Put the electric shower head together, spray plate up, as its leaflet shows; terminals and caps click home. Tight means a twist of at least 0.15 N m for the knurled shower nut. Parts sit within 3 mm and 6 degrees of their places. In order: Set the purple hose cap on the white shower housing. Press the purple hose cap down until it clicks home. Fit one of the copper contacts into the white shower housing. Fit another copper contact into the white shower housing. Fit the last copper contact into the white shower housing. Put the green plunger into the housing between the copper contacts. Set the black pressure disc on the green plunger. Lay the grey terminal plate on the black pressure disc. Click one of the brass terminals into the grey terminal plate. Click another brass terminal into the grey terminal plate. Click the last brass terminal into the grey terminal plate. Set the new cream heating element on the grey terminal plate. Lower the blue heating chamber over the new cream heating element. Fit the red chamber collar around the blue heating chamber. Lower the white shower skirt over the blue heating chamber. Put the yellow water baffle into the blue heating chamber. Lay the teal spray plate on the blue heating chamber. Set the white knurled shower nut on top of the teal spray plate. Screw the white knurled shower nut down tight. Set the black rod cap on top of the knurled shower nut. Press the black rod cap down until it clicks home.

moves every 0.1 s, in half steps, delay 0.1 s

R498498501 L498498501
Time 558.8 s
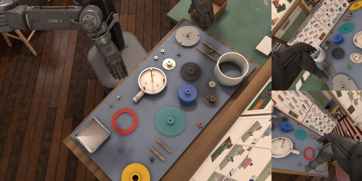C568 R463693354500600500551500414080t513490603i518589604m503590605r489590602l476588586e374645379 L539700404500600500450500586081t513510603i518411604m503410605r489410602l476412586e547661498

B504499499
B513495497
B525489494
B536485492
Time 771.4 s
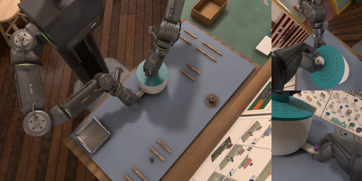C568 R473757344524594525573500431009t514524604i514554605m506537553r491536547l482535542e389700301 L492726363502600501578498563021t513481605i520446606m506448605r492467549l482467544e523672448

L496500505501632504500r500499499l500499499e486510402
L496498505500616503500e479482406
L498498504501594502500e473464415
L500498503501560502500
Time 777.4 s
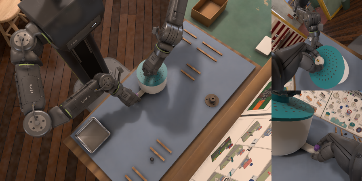C568 R473757344524594525573500431009t514524604i514554605m506537553r491536547l482535542e390700301 L492727363502600501587498550022t513481604i521446605m505447605r492467549l482466544e523674443

L495498504501612504500m500508497r500499499l500499499e477480407
L498498504501584502500e475462424
L498496504501550502500
L500496503
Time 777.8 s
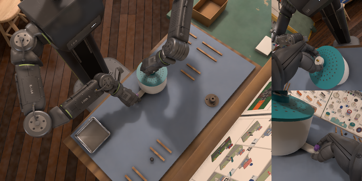C568 R473757344524594525573500431009t514524604i514554605m506537553r491536547l482535542e390700301 L491727363500600500599500490022t512481604i521446605m506447605r492466548l482465543e519670430

Lt502486497r499499499
hold
hold
L498498501t501491498i499506498m500505498e496490495
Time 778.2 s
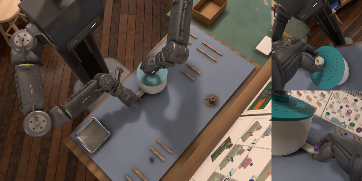C568 R473757344524594525573500431009t514524604i514554605m506537553r491536547l482535542e390700301 L491726364500600500599500484022t512481604i521446605m506447605r491465547l482465543e519670429

L500498500502498499500t500499500i500501500m500501500e495486494
L500498500502496499500t500501500i500499500m500499500e496490495
L501498502502492499500t500502500i500499500m500499500e498492501
L501498502500472500500t500502500i500499500m500499500
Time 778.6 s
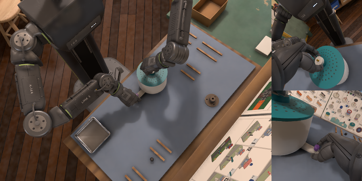C568 R473757344524594525573500431009t514524604i514554605m506537553r491536547l482535542e390700301 L492726363500600501599500485025t512482604i521444606m506444606r491465547l482465543e519668429

L500498500500448500500t500503500i500498500m500499500
L498498501500414500500t500505500i499493499m500492499r501501502l500501502e514486565
L498498501500390500500t500503500i499492499m500492499r500501505l500501503
L498498504500374500500t501500500i499495499m500494499r500501505l501502503
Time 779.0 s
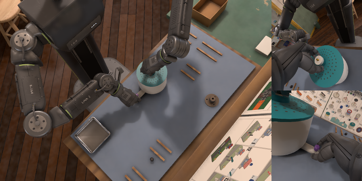C568 R473757344523594525573500431009t513524604i514554605m506537553r491536547l482535542e389700301 L492727363501600501596499529037t512486604i520437605m506437605r492466549l482466544e520665438

L497498502498368501500i500499500m500499500r500500503l501501504
L497498502498370501500r500500502l500500503
L494496499497376500500r500500502l500500503e456388518
L494496499496394501500
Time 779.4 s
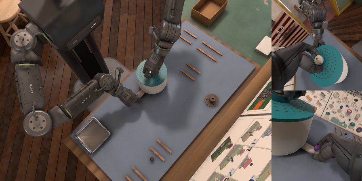C568 R473757344523594525573500431009t513524604i514554605m506537553r491536547l482535542e389700301 L493727364501600502556498583037t513485604i520436605m506436605r492466553l482467548e519658448

L494494502497416502500r500500502e429380466
L494496505500432503500l500500501e458436477
L495498504501438502500e500502500
L498500501500424500500e534554509
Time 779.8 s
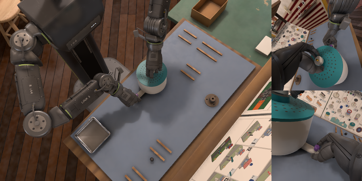C568 R473757344524594525573500431009t514524604i514554605m506537553r491536547l482535542e390700301 L492727364499600502508498600036t513485604i520436605m506436605r492466555l482467550e509638445

L502498499499400498500e549586495
L502496499496380498500
L502494499496370498500
L499496498498368497500e462476391
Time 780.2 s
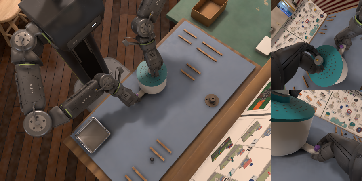C568 R473757344523594525572500431009t513524604i514554605m506537553r491536547l482535542e389700301 L492727364499600501442499582036t513485604i520436605m506436605r492466555l482467550e515649441

L494498499499368498500e420432370
L496498501500376497500e390412375
L498498501500392497500e393426398
L500498503502420499500e417454430
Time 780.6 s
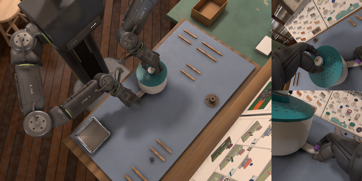C568 R473757344523594525573500431009t513524604i514554605m506537553r491536547l482535542e390700301 L492727363499600499404499529036t513485604i520436605m506436605r492466555l482467550e505641425

L500498503
L500498503500482500500
hold
hold
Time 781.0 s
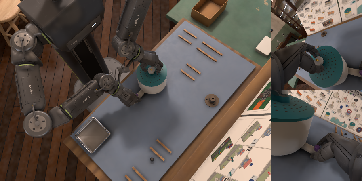C568 R473757344523594525573500431009t513524604i514554605m506537553r491536547l482535542e390700301 L492726363499600499400499502036t513485604i520436605m506436605r492466555l482467550e495635417

hold
L501498502502502499500t500495500i500505500m500505500
hold
L503500500502504499500i500504500m500505500
L503500500502508499500t500501500i500504500m500505500
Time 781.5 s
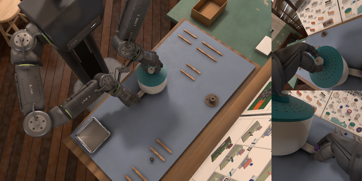C568 R473757344524594525573500431009t513524604i514554605m506537553r491536547l482535542e389700301 L492726363500600500400500503029t513482605i520441605m506441605r492466555l482467550e495634416

L501500502502526499500i500504500m500505500
L501500502500552500500i500504500m500505500
L498500501500584500500i500504500m500505500e549510561
L496500501498610501500i500504500m500499500e588548594
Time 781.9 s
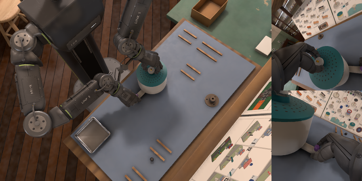C568 R473757344524594525573500431009t513524604i514554605m506537553r491536547l482535542e389700301 L493727363500600501405500530026t513484605i520446605m506446606r492466555l482467550e498635421

L496498501498626501500i500504500e610582620
L498498501498632501500t499497500i499500500m500502499e604598632
L500498503497632500500t500492499i499503499m499506499r500500499l500500499e578596624
L498498504497632500500t500486497i499506498m499508497r500500497l501500498e553582603
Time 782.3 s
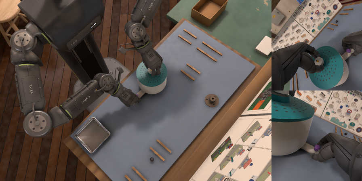C568 R473757344523594525573500431009t513524604i514554605m506537553r491536547l482535542e389700301 L492727363500600501452499588024t513483605i520446606m505446605r492466555l482467550e515649442

Rt502515496 L497498502497624500500t500484496i499508497m499508497e530558570
L497498500497616500500m500508497r500500498l501500498e520546543
L497498500497610502500i498510497m500509497r500500498l501500498e524572525
L497496500497612502500r500500498
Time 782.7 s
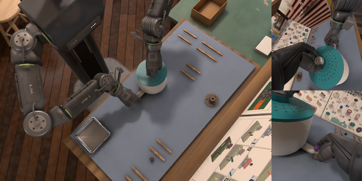C568 R473757344524594525573500431009t514524605i514554605m506537553r491536547l482535542e389700301 L492727363502600501514498599022t514481604i520446605m505447605r492466552l483467548e519656451

L498498501498620504500m500508497r500500498l500500498
L497498502500626503500
L495498504500632503500r500500498l500500498
L495498504500634503500e497540412
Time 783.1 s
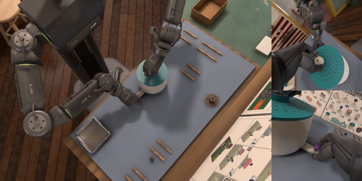C568 R473757344524594525573500431009t514524605i514554605m506537553r491536547l482535542e389700301 L492727363502600500581498558022t514481604i520446605m505447605r492467550l482467545e523672447

L495498504501628504500e486512402
L497496502501612504500t498485497r500499499l500499499e478480404
L497496502501584502500e475464421
L498496501501550502500
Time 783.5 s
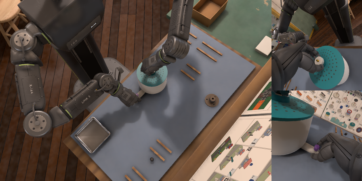C568 R473757344523594525573500431009t514524605i514554605m506537553r491536547l482535542e390700301 L491727363500600499600500494022t513481604i520446605m505447605r492466548l482466544e520672432

hold
Lt499487497i499508498m500507497r500499499l500499499
Lt499490498i500507498m500506498
hold
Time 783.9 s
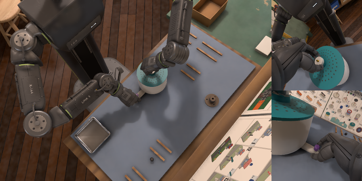C568 R473757344523594525573500431009t514524605i514554605m506537553r491536547l482535542e390700301 L491727363499600499599501484022t513481605i520446606m505447606r492465548l482466543e519670429

Lt499494499i499504499m500504499
L498498501502498499500t500499500i499501500m500501500e496488498
Lt500501500i499499500m500499500e495484496
L500498503500498497500t500501500i500499500
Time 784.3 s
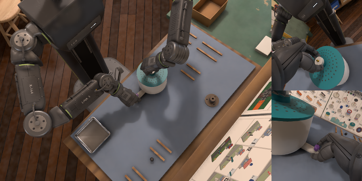C568 R473757344523594525573500431009t514524605i514554605m506537553r491536547l482535542e389700301 L491727363500600500599500485024t513483605i520446606m506446606r492465547l482465543e519670429

L501498502500490497500t500502500i500498500m500498499
L501498502500470500500t500503499i500498499m500498499
L501498502500444500500t500505500i499491499m500491499r500501502l500500501e510490543
L500498503500414500500t500502500i500493500r500501503l500501503
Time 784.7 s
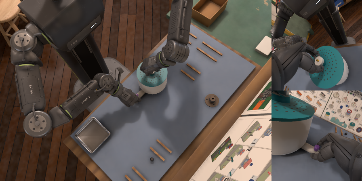C568 R473757344523594525573500431009t514524605i514554605m506537553r491536547l482535542e389700301 L492726363500600500600500500032t512486604i520441605m506441605r492465548l482465543e520667432

L498498504500394500500t500499500i500495500m500495500l501502504
L497498502498384501500r500500505l500501504e503464578
L498498501498382501500
L498498501498382501500r500500503l500500502e488446557
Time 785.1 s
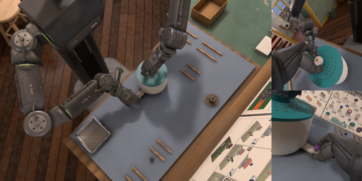C568 R473757344523594525573500431009t514524605i514554605m506537553r491536547l482535542e389700301 L492727363501600501584499554037t513485604i520436605m506436605r492466552l482467547e521664443

L497498502498386501500r499500502l501500502e482442539
L496496501498396501500e471430512
L494496502498406501500r500500501l500500501e470434497
L492498503500406500500e489476496
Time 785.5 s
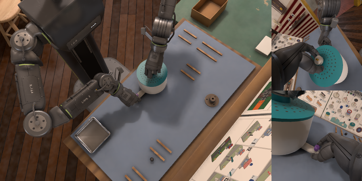C568 R473757344523594525573500431009t514524605i514554605m506537553r491536547l482535542e389700301 L492727364500600501532499595036t513485604i520436605m506436605r491466555l482467550e517653450

L496500501500398500500e514528495
L500496497497386500500
L504494495496380498500
L500494497496378498500e486492418
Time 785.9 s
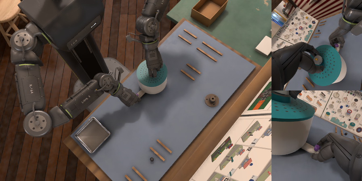C568 R473757344523594525573500431009t514524605i514554605m506537553r491536547l482535542e389700301 L492727364499600502463498593036t513485604i520436605m506436605r492466555l482467550e517653446

L498496497498378497500e463464395
L497498500499388498500e438436389
L497498500500402497500e420420397
L498498501500430497500e427432423
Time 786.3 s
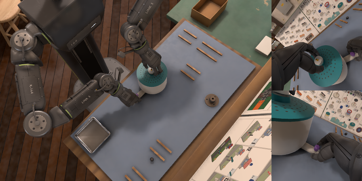C568 R473757344523594525573500431009t514524605i514554605m506537553r491536547l482535542e389700301 L492727363498600500417499555036t513485604i520436605m506436605r492466555l482467550e513648434

L500498503500460497500
Rt500515495i501487496
hold
hold
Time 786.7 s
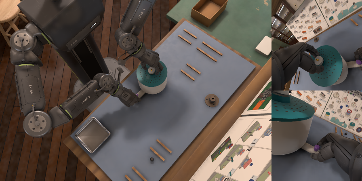C568 R473757344523594525573500431009t514524605i513554605m506537553r491536547l482535542e390700301 L492726363500600500406500533036t513485604i520436605m506436605r492466555l482467550e504639424

hold
L499498498t500495500i500505500m500505500
L502498499
L502500499500502500500i500505500m500505500
L503500500t500496500i500505500m500505500
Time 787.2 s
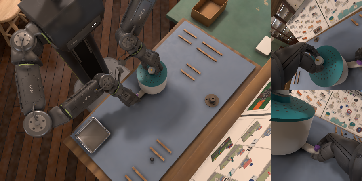C568 R473757344524594525573500431009t513524604i513555605m506537553r491536547l482535542e390700301 L492726363500600500406500534028t513481604i520440605m506440605r492466555l482467550e504639424

L502500499500504500500t500501500i500505500m500505500
L502498499500506500500i500505500m500505500
L500498500500520500500t500494499i500501499m500502499
L498498501500538500500t501483496i499504498m499505497r500500498l500500499
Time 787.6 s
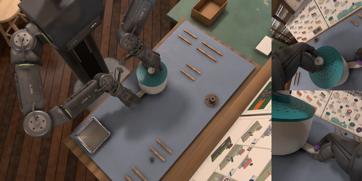C568 R473757344524594525573500431009t513524604i513555605m506537553r491536547l482535542e390700301 L493726363500600500407500535026t513483605i520445606m506445606r492466555l482467550e504639424

L498500501500562500500t502474492i499508497m499509496l501500498
L497498500500580500500t502473491i499511497m500510496r500500497e549536571
L498498501499592498500m500511496l501500498e559556585
L498498501497596500500t501476492i498511497m500511495r500500498l500500498e559568591
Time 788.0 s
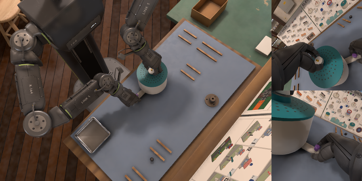C568 R473757344524594525573500431009t513525604i513555605m506537553r491536547l482535542e389700301 L492726363500600501427499568021t514479604i520445605m505445605r492466553l483467548e511644436

L498498501497596500500r500500498l500500498e547564585
L498498501498596501500r500500498l500500498e537560575
L497498500498596501500e527552560
L497498500498596501500r500500498l500499498e521544544
